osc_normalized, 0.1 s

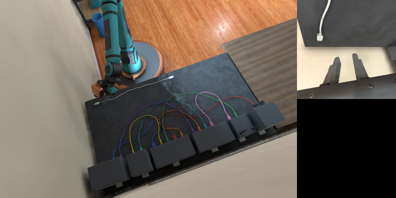R 587 -79 99, 62 -45 -64, 59 81 1, 28. Camera 1003 342 1133, -38 -11 -92, -3 99 -11

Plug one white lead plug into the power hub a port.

[-0.078, -0.034, 0.008, -0.002, -0.004, -0.060, 0.48]
